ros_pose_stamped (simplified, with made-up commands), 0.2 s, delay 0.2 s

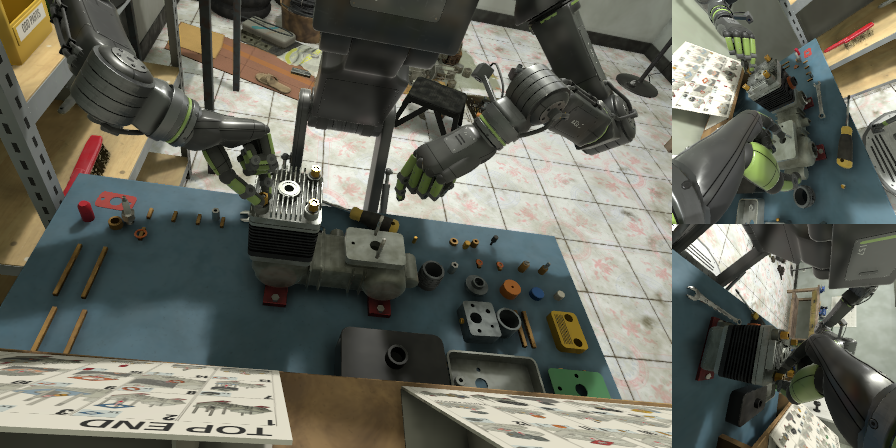R 463 -184 221, 38 56 -73, -82 57 2, 0, tips 12 37 124, 17 55 124, 7 45 63, -11 43 56, -22 42 51. L 370 73 182, 0 0 -100, -31 95 0, 39, tips 15 -10 124, 15 -84 125, 7 -43 74, -10 -40 66, -21 -39 60. Base. Camera 892 -154 662, -66 13 -74, -1 98 18
right_pose: {position: {x: 0.4626, y: -0.1842, z: 0.2206}, orientation: {x: -0.427, y: 0.827, z: 0.176, w: 0.320}}
right_gripper: {position: 0.0000}
right_thumb: {thumb_x: 0.0124, thumb_y: 0.0365, thumb_z: 0.1240}
right_index: {index_x: 0.0169, index_y: 0.0552, index_z: 0.1241}
right_middle: {middle_x: 0.0069, middle_y: 0.0451, middle_z: 0.0627}
right_ring: {ring_x: -0.0106, ring_y: 0.0432, ring_z: 0.0557}
right_little: {little_x: -0.0218, little_y: 0.0416, little_z: 0.0509}
left_pose: {position: {x: 0.3703, y: 0.0725, z: 0.1819}, orientation: {x: 0.158, y: -0.987, z: -0.001, w: 0.002}}
left_gripper: {position: 0.0392}
left_thumb: {thumb_x: 0.0148, thumb_y: -0.0096, thumb_z: 0.1241}
left_index: {index_x: 0.0151, index_y: -0.0843, index_z: 0.1252}
left_middle: {middle_x: 0.0066, middle_y: -0.0434, middle_z: 0.0744}
left_ring: {ring_x: -0.0098, ring_y: -0.0401, ring_z: 0.0661}
left_little: {little_x: -0.0212, little_y: -0.0393, little_z: 0.0598}
base: {forward: 0.0000, left: 0.0000, turn_left: 0.000}

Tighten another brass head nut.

right_pose: {position: {x: 0.4640, y: -0.1838, z: 0.2203}, orientation: {x: -0.426, y: 0.827, z: 0.175, w: 0.322}}
right_gripper: {position: 0.0119}
right_thumb: {thumb_x: 0.0142, thumb_y: 0.0274, thumb_z: 0.1236}
right_index: {index_x: 0.0164, index_y: 0.0655, index_z: 0.1250}
right_middle: {middle_x: 0.0064, middle_y: 0.0441, middle_z: 0.0683}
right_ring: {ring_x: -0.0106, ring_y: 0.0417, ring_z: 0.0602}
right_little: {little_x: -0.0213, little_y: 0.0401, little_z: 0.0554}
left_pose: {position: {x: 0.3704, y: 0.0726, z: 0.1819}, orientation: {x: 0.158, y: -0.987, z: -0.001, w: 0.002}}
left_thumb: {thumb_x: 0.0148, thumb_y: -0.0088, thumb_z: 0.1248}
left_index: {index_x: 0.0152, index_y: -0.0845, index_z: 0.1252}
left_middle: {middle_x: 0.0066, middle_y: -0.0433, middle_z: 0.0736}
left_ring: {ring_x: -0.0099, ring_y: -0.0401, ring_z: 0.0652}
left_little: {little_x: -0.0211, little_y: -0.0393, little_z: 0.0598}
